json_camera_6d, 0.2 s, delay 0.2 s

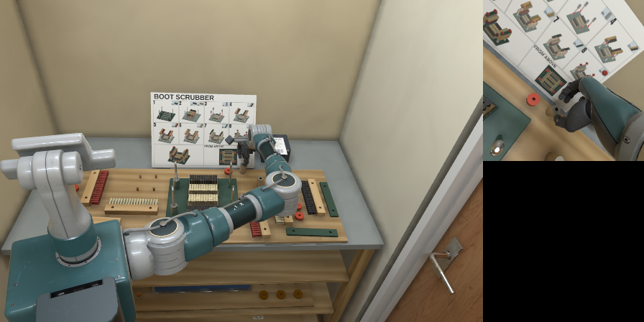R 9 -6 1432, -7 76 64, -24 -64 73, 34, tips 15 23 124, 24 71 125, 6 72 126, -10 40 66, -21 39 60. Base. Camera 996, 7 -76 -64
{"arm": {"position": [0.009, -0.006, 1.432], "rotation": [-0.968, 0.101, -0.230, -0.240, -0.638, 0.731], "gripper": 0.034, "thumb": [0.015, 0.023, 0.124], "index": [0.024, 0.071, 0.125], "middle": [0.006, 0.072, 0.126], "ring": [-0.010, 0.040, 0.066], "little": [-0.021, 0.039, 0.060]}, "base": [0.000, 0.000, 0.000]}

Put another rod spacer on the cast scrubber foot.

{"arm": {"position": [0.009, 0.008, 1.444], "rotation": [-0.968, 0.101, -0.230, -0.240, -0.638, 0.731], "gripper": 0.034, "thumb": [0.015, 0.023, 0.124], "index": [0.024, 0.071, 0.126], "middle": [0.006, 0.072, 0.125], "ring": [-0.010, 0.040, 0.066], "little": [-0.021, 0.039, 0.060]}, "base": [0.000, 0.000, 0.000]}
